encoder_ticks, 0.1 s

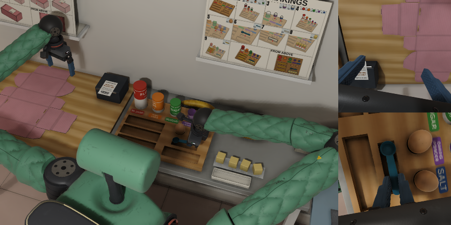R joints 120 33 -114 131 95 -51 169, 553 28 60, 12 31 -94, 95 24 20, 16. L joints 83 95 -53 118 105 -115 27, 480 617 243, 0 0 -100, 0 100 0, 110. Torso joints 461. Camera -393 -442 1359, 58 35 -73, 52 -85 1
3409,2425,746,3542,3133,1471,3967,16,2987,3125,1443,3392,3242,737,2355,110,461

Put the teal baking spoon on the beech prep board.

3401,2423,740,3543,3119,1475,3974,0,2987,3125,1443,3392,3242,737,2355,110,461
